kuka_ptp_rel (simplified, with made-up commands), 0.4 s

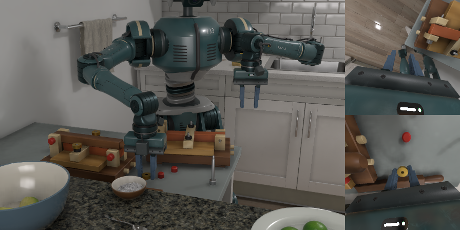R joints 81 40 -91 67 -94 81 -126, 570 -299 43, 0 0 -100, 46 89 0, 27. L joints 84 33 -76 112 89 -102 -124, 399 100 168, 0 0 -100, -37 -93 0, 35. Torso joints 405. Base. Camera 1537 -494 543, -91 26 -31, 27 96 -1

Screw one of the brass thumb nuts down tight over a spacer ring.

R: PTP_REL {A1 6.31, A2 4.18, A3 1.93, A4 16.27, A5 1.85, A6 7.80, A7 -10.56}
R: GRIP(0.2)
